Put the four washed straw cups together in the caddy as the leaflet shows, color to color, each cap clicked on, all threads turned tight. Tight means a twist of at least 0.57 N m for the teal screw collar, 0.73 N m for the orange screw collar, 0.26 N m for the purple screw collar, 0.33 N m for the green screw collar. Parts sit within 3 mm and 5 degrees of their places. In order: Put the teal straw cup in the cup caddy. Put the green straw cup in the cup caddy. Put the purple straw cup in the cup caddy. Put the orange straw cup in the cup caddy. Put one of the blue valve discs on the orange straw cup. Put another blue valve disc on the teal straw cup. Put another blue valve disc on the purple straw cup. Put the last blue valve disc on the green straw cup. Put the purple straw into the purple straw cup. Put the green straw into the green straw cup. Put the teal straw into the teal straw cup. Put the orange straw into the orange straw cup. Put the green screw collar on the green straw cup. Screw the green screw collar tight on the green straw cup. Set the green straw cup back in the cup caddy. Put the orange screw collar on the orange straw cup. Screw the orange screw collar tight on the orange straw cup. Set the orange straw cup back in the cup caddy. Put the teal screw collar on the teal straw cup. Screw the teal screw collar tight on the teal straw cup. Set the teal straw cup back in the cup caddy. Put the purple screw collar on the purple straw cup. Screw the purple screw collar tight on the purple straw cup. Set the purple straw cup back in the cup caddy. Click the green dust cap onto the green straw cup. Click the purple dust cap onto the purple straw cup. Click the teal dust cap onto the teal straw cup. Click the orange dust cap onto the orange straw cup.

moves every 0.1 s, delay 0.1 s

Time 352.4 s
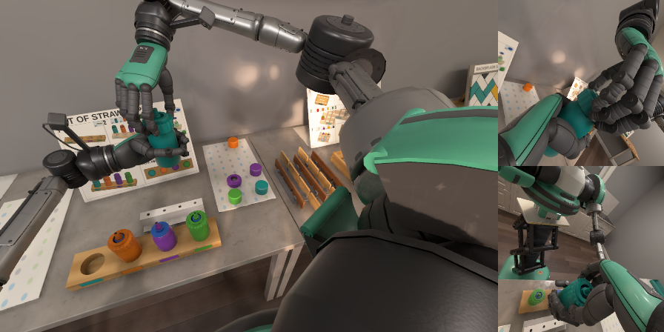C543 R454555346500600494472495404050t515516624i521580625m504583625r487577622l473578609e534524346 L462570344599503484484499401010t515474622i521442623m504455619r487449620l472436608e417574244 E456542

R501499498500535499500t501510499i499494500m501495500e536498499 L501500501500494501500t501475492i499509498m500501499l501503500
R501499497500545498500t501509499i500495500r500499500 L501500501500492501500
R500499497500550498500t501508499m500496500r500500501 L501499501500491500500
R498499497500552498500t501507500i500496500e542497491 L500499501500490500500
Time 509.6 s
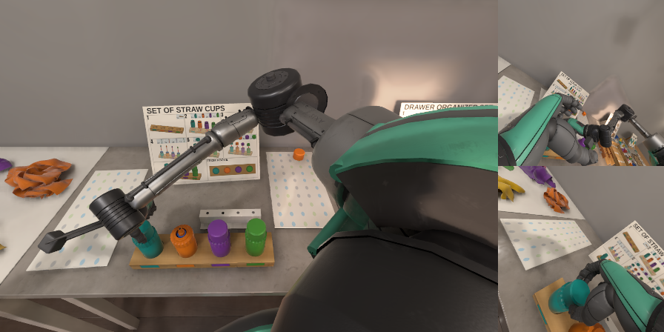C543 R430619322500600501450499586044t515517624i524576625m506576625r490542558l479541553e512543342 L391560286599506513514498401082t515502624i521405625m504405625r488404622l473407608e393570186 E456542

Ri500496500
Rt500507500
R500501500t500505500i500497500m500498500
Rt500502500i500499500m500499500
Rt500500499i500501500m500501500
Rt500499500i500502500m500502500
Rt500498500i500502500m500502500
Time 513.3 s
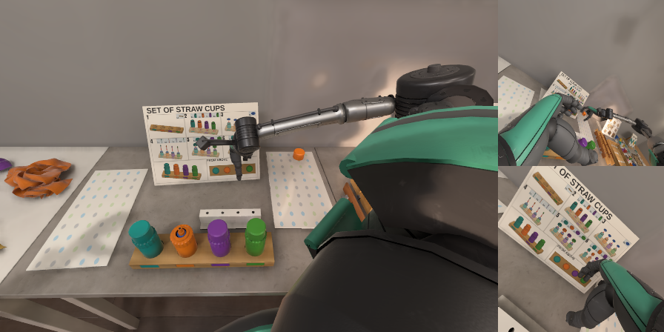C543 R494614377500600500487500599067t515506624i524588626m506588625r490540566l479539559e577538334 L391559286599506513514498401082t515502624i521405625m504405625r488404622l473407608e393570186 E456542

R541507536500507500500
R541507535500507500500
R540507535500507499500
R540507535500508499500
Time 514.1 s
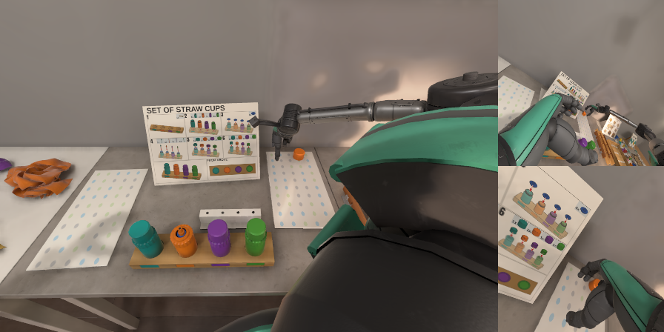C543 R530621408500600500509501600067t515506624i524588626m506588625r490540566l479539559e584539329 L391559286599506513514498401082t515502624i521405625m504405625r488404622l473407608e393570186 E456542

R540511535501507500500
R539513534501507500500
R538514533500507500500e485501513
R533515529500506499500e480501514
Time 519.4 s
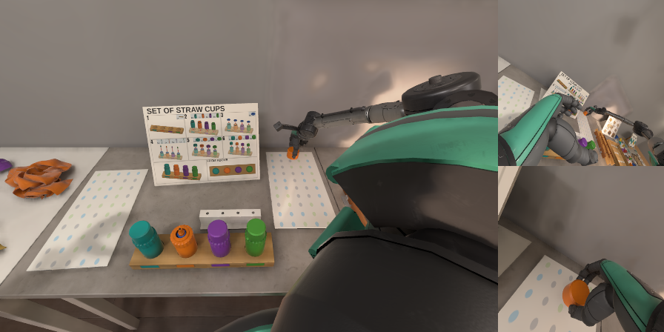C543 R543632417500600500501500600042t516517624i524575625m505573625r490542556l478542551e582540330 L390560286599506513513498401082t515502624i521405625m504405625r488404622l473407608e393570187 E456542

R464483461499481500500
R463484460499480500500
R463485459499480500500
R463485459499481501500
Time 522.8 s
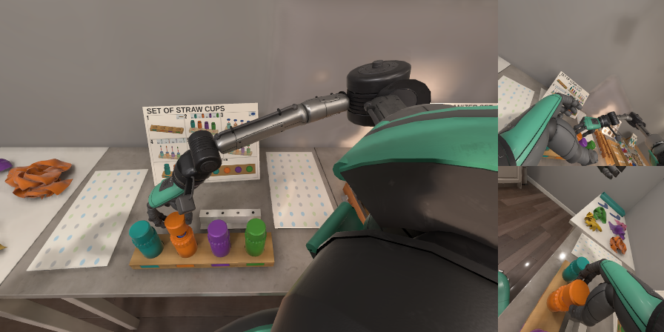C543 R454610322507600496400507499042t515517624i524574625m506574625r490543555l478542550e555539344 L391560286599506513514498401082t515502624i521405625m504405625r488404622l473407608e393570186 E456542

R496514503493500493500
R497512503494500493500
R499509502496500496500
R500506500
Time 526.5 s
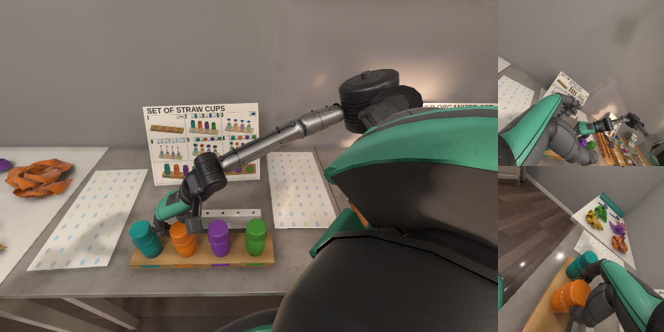C543 R455620322501600501400501499042t514515624i524573625m505572624r490543555l478542550e555543344 L391560286599506513514498401082t515502624i521405625m504405625r488404622l473407608e393570186 E456542

R501496500t500499500i500501500m500501500
R500496500t500499500i500502500m500502500
Rt500497500i500504500m500505500r500499502l500499501
Rt501499500m500505501l501497503
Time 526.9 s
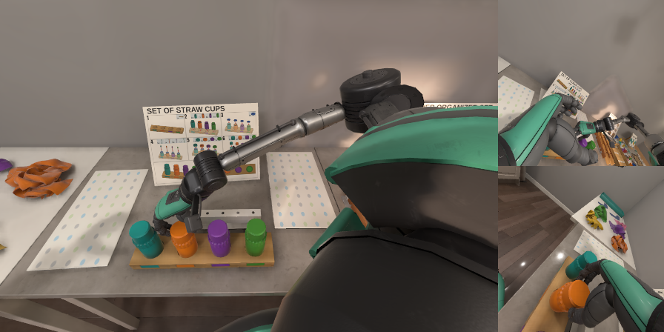C543 R455619322502600501400502499048t514512624i524575625m505574624r490543556l478542550e555543344 L391560286599506513514498401082t515502624i521405625m504405625r488404622l473407608e393570186 E456542

Rt501501500i500503500m501504501r500500505l500499504
Rt501503500r500499504l500499503
Rr500499507l501500506
Rm500501500
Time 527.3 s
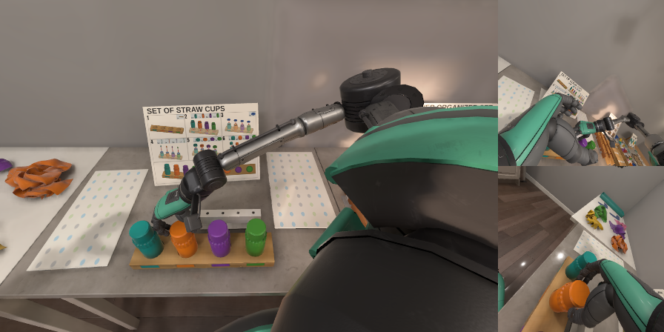C543 R455619322502600501400502499052t515512624i524578625m506578625r490542560l478540554e555543344 L391560286599506513514498401082t515502624i521405625m504405625r488404622l473407608e393570186 E456542

Rt500501500r500499504
Rt500503500i500498500m500498500r500500502l500500502
Rt500504500i500499500m500499500
Rt501515498i499493500m500493499r500500499l500500499
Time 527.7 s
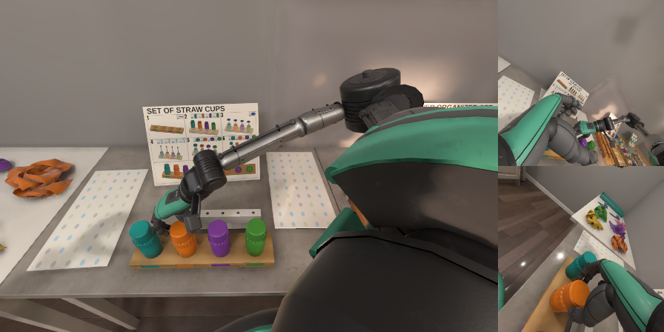C543 R455619322502600501400502499050t515513624i524578625m506579625r490540566l479539559e555543344 L391560286599506513514498401082t515502624i521405625m504405625r488404622l473407608e393570186 E456542

Rt502527494i499487498m500488497r500500497l500500497
Rt502529492i499485497m500486496l501500497
Rt502526494r500500497l501501497
R500499500t502522495i499487498m499489497r500500497
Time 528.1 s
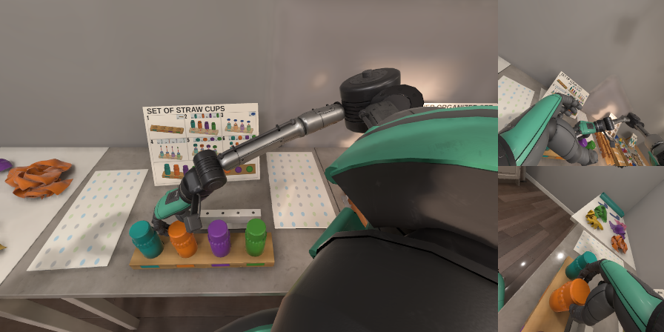C543 R455619322502600501400502499042t515519624i524576625m507576625r490540563l479539557e555543344 L391560286599506513514498401082t515502624i521405625m504405625r488404622l473407608e393570186 E456542

R500497500t502518496i499489498m499491498l500500498
R500495500t501514497i499492499m500493499r500500497l500500498
R500493500t501511498i499494499m500495499l500500498
R499492500t501509499i499495500m500496500r500501497l500501498
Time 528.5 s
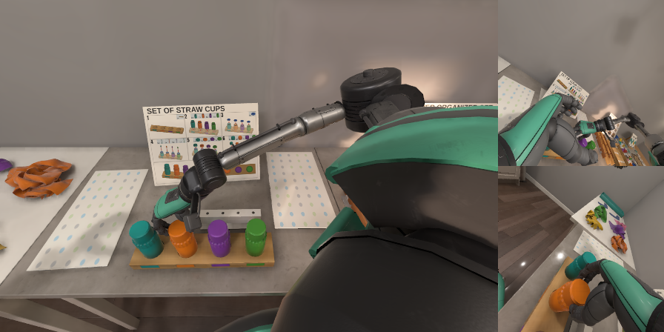C543 R455618322502600501400502499043t515518624i524576625m506576625r490540560l479540554e556542344 L391560286599506513514498401082t515502624i521405625m504405625r488404622l473407608e393570186 E456542

R499494500t501508499m500497499l500501498
Rr500501498l500501498
Rr500501498
hold
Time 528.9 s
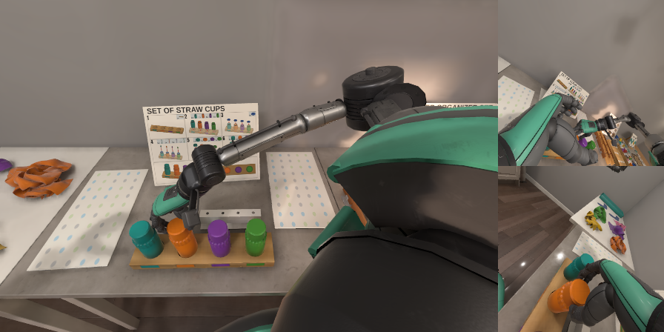C543 R454616322502600501400502499044t515517624i524577626m506576625r490541557l478541551e556542344 L391560286599506513514498401082t515502624i521405625m504405625r488404622l473407608e393570186 E456542

hold
R500503500t501509499i499494499m500496499r499502499
R500507500
R500508500
R500506500t501510499
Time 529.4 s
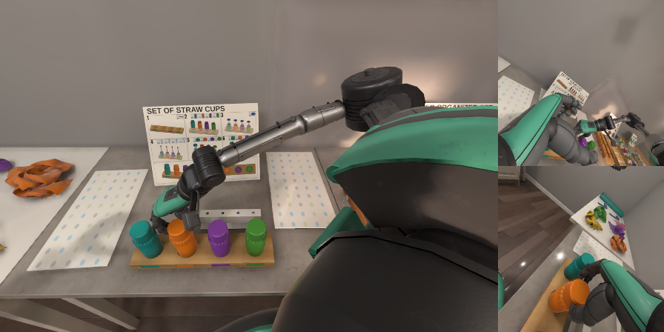C543 R454618322502600501400502499044t515517624i524576625m506576625r490543556l478541551e555543344 L391560286599506513514498401082t515502624i521405625m504405625r488404622l473407608e393570186 E456542

Rt501511498m500496499
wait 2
Rt500506500i500497500m500498500
Rt500499500i500499500m500499500
Rt500499500i500501500m500501500
Rt500499500i500502500m500502500
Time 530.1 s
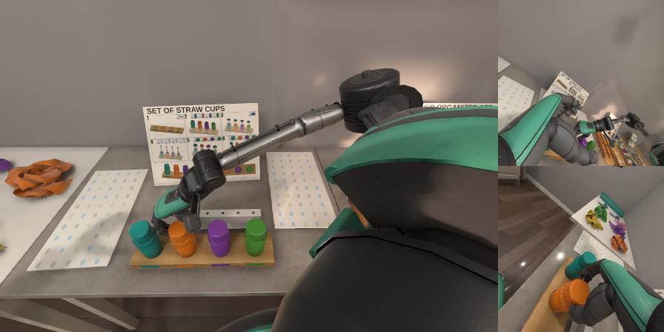C543 R454619322502600501400502499046t515516624i524577625m506576625r490543556l478541551e555543344 L391560286599506513514498401082t515502624i521405625m504405625r488404622l473407608e393570186 E456542

Rt500499500i500503500m500503500
Rt500497500i500503500m500503500
Rt500494500i500506500m500507500r500498504l500499502
R500500499r500499503l501498505
Ri500504500r500498507l500499504
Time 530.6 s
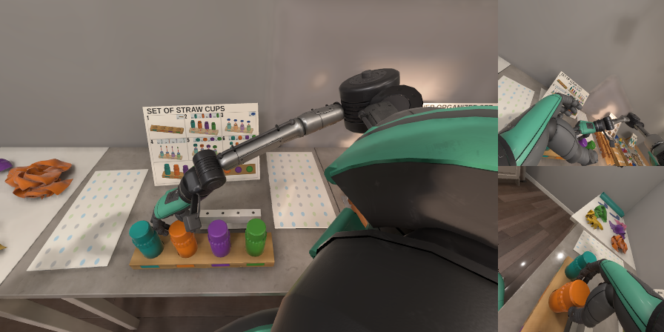C543 R454619322502600501400502499056t515511624i524582626m506582625r490542558l478541552e555543344 L391560286599506513514498401082t515502624i521405625m504405625r488404622l473407608e393570186 E456542

Rr500500504
Rr500500504l500500502
Rr500500502
Rr500500502l501500502
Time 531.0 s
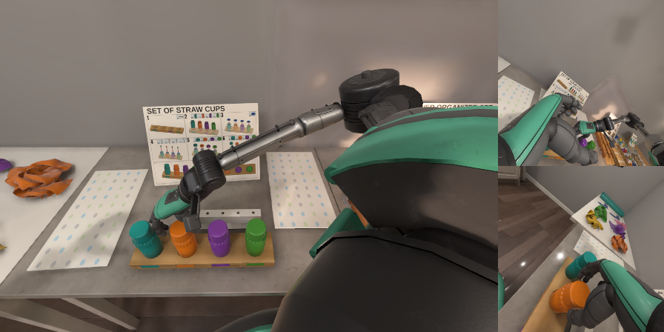C543 R454619322502600501400502499061t515509624i524585625m506585625r490541564l478540557e555543344 L391560286599506513514498401082t515502624i521405625m504405625r488404622l473407608e393570186 E456542

Rr500500502
Rl501500502
R500497500r500499501
R501491500r500499501
R500482500t500495500i500505500m500506500l500499501
R500474500t500489500i500511500m500511500
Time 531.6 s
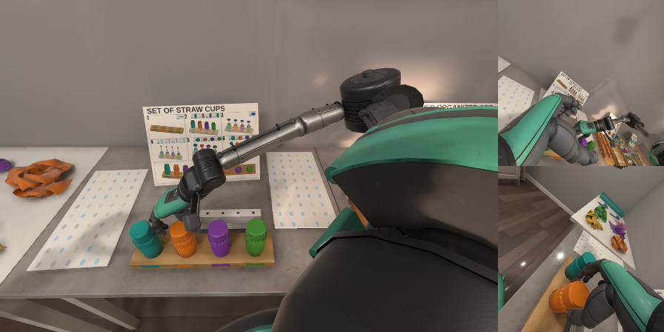C543 R455616322502600501400502499061t515509624i524585625m506585625r490540566l479540559e556542344 L391560286599506513514498401082t515502624i521405625m504405625r488404622l473407608e393570186 E456542

R500466500
R500459500m500506500e507484499
R500459500e506484499
R500463500e505487499
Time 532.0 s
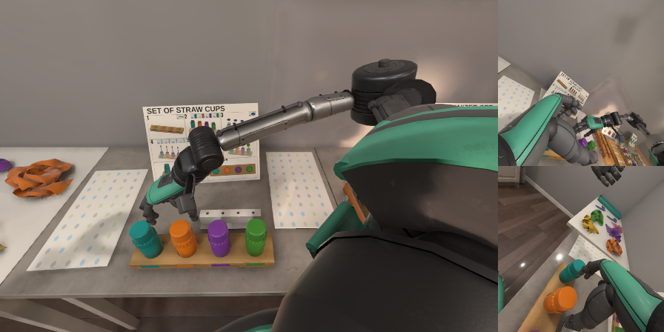C543 R454601322502600501400502499082t515498624i524595626m506595625r490540566l478539560e559536343 L391560286599506513514498401082t515502624i521405625m504405625r488404622l473407608e393570186 E456542

R500471500
R500479500
R500488500
R500495500
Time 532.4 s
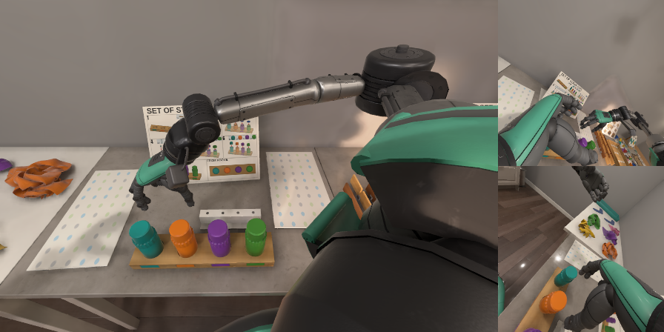C543 R455589322502600501400502499083t515498624i524595626m506596625r490540566l478539560e560533343 L391560286599506513514498401082t515502624i521405625m504405625r488404622l473407608e393570186 E456542

hold
hold
hold
hold
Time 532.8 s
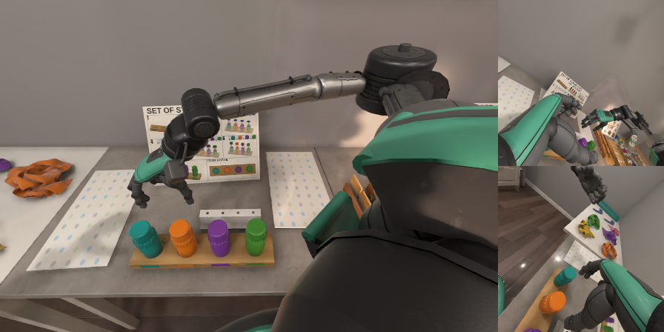C543 R455589322502600501400502499083t515498624i524595626m506596625r490540566l478539560e560533343 L391560286599506513514498401082t515502624i521405625m504405625r488404622l473407608e393570186 E456542

hold
hold
hold
hold
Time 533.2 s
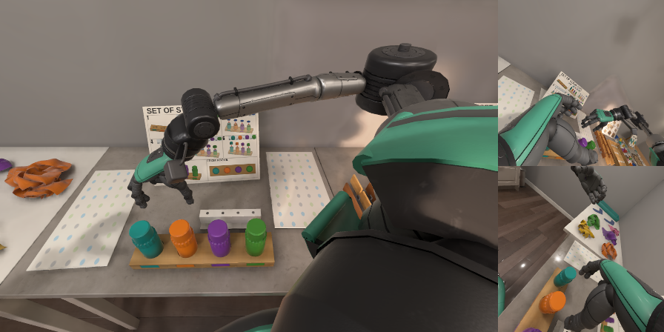C543 R455589322502600501400502499083t515498624i524595626m506596625r490540566l478539560e560533343 L391560286599506513514498401082t515502624i521405625m504405625r488404622l473407608e393570186 E456542

hold
hold
hold
hold
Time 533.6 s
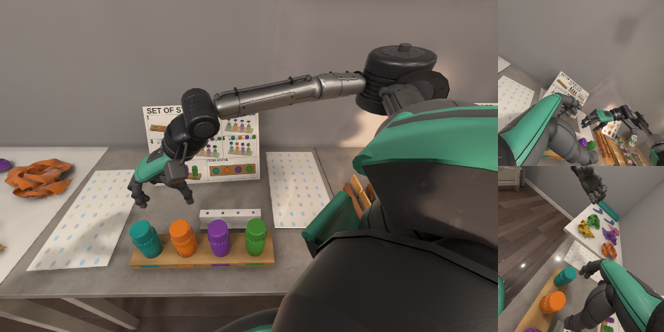C543 R455589322502600501400502499083t515498624i524595626m506596625r490540566l478539560e560533343 L391560286599506513514498401082t515502624i521405625m504405625r488404622l473407608e393570186 E456542

done
